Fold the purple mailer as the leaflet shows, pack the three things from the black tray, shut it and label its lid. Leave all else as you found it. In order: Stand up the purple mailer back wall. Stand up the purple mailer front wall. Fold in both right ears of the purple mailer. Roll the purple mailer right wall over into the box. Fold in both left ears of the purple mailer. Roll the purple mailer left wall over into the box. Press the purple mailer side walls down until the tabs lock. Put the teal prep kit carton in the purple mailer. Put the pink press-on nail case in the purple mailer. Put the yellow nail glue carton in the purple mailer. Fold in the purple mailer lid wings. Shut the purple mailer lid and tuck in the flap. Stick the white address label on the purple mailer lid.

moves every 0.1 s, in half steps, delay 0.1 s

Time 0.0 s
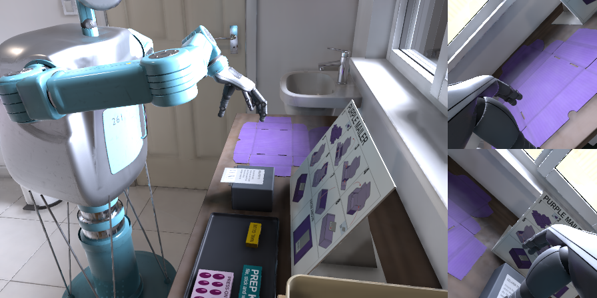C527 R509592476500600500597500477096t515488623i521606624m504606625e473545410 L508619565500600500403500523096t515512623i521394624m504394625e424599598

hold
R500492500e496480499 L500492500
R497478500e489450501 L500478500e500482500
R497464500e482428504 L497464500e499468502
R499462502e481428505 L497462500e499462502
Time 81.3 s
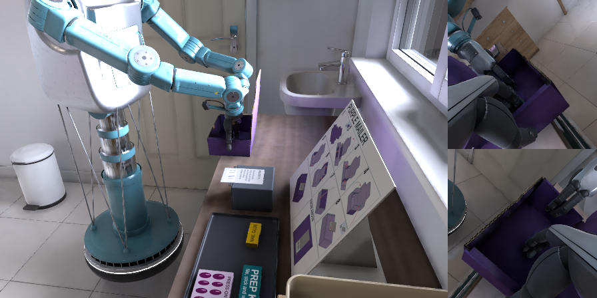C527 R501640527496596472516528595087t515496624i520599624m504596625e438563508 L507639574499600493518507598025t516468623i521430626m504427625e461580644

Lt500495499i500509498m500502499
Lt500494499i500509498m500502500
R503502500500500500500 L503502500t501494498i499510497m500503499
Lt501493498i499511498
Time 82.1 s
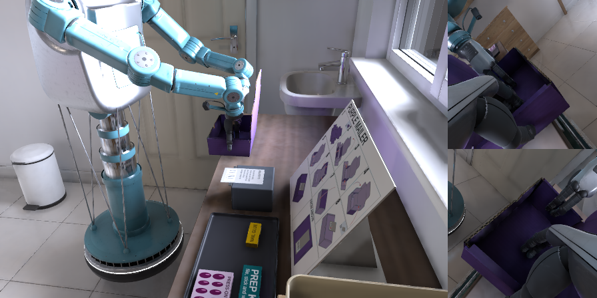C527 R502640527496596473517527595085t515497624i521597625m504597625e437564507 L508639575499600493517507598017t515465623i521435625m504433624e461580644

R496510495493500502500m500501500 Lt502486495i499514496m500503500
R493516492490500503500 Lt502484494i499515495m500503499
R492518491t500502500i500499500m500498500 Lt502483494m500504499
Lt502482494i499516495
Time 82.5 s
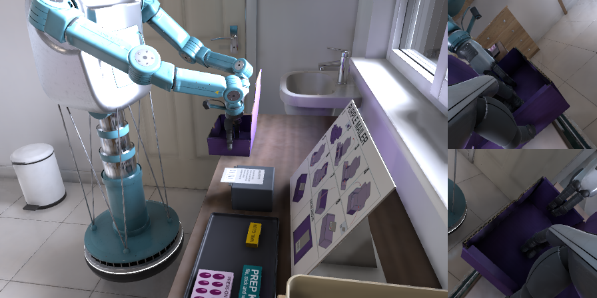C527 R502640527496596471516530594085t515497624i521597625m504597625e438563508 L508639575500600493517507598016t515465623i521435626m504434624e461580644

Lt502481493i499517495
R493518490 Lt503480493m500504499
Lt503479492i500517494
Lt503478491i499518493
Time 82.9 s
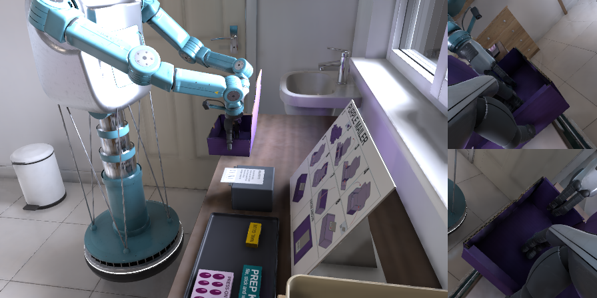C527 R502640527496596472516529594083t515498624i521597625m504595625e438563508 L508639575499600493517507598015t515465623i521436626m504435624e461580644

Rt500501500i501497500m500498500 Lt503477490i499519493m500505498
hold
L500502500499500502500t504476489i500519493
Rt500501500i500496501 Lt504475489
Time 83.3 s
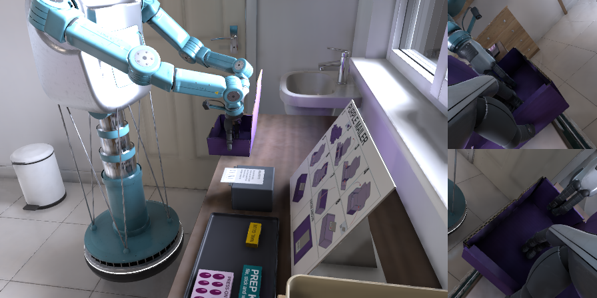C527 R502640527496596472516529594082t515499624i521598624m504594625e438563508 L508639575499600493517507598012t515464623i521437625m504436624e461580644

L500502497t504474488i499520492m500505498
hold
Lt504473487i498520492m500505499
Lt504474487m500504499
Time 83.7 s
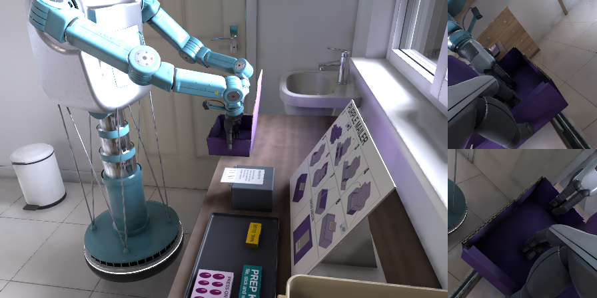C527 R502640527496596472516529594081t515498624i521596624m504593625e438563508 L508640575499600493517507598004t516460622i521442624m504440622e461580645

Li499519492m500504499
L501498496
L501496496t505473487
L504494495500500500500
